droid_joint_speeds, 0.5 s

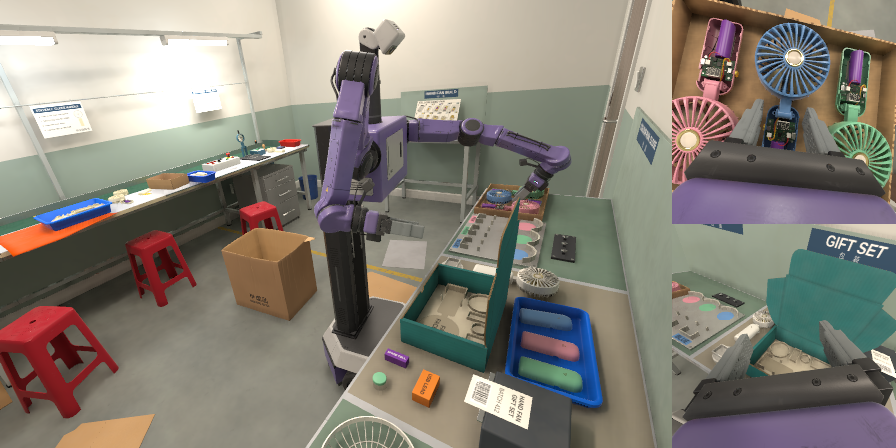R joints 161 21 -76 142 -128 111 136, 310 -439 219, 94 27 -21, 33 -88 34, 94. L joints 89 19 48 32 -8 -129 44, 554 328 31, -56 8 -83, 14 99 0, 56. Torso joints 716. Base. Camera 482 -1141 574, -44 80 -41, 89 44 -11

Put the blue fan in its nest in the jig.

[0.00, 0.00, 0.00, 0.00, 0.00, 0.00, 0.00, 0.00, -0.02, -0.01, 0.00, -0.03, 0.00, 0.01, -0.01, 0.40, 0.000, 0.000, 0.000, 0.000]
